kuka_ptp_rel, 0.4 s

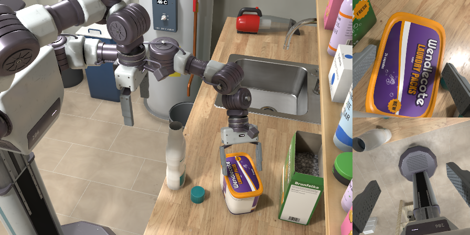R joints 147 3 -112 84 -81 58 165, 447 -16 1355, 0 0 -100, 0 -100 0, 104. L joints 90 18 -96 39 -58 27 54, 732 116 1052, 24 -52 -82, -91 -42 0, 104. Torso joints 825. Camera 734 -656 1925, -21 72 -66, 96 27 -1

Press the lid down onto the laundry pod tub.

R: PTP_REL {A1 -0.04, A2 0.08, A3 -0.07, A4 0.01, A5 0.01, A6 -0.02, A7 -0.08}
L: PTP_REL {A1 0.12, A2 -1.92, A3 -1.15, A4 -2.78, A5 0.27, A6 1.38, A7 -0.23}
